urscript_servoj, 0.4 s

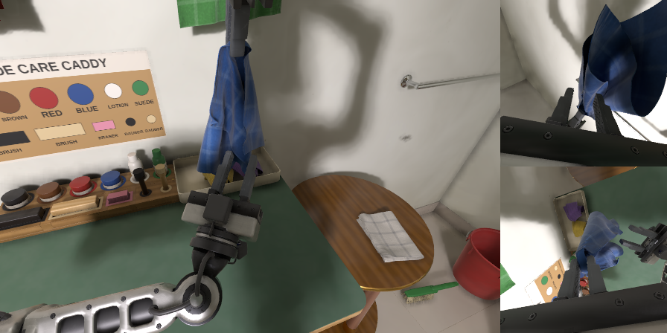R joints 129 18 -99 73 109 -89 -45, 520 -61 1196, 37 5 -93, -92 -15 -37, 13. L joints 47 21 -86 109 -74 -63 -75, 456 -56 1026, 79 -39 47, 45 89 0, 32. Torso joints 378. Base. Head -10 37. Camera 126 -15 1265, 79 -14 -60, -17 -99 0
servoj([2.2529, 0.3114, -1.7337, 1.2776, 1.8995, -1.5487, -0.7782]) # right
rq_move(225) # right
servoj([0.8119, 0.3742, -1.5056, 1.9089, -1.2829, -1.0969, -1.3171]) # left
rq_move(180) # left
set_torso([0.378])
set_base([0.000, 0.000, 0.0000])
set_head([-0.1731, 0.6449])

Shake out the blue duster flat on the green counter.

rq_move(231) # right
servoj([0.8561, 0.3270, -1.4665, 1.8418, -1.2313, -1.0518, -1.3139]) # left
set_head([-0.1728, 0.6434])
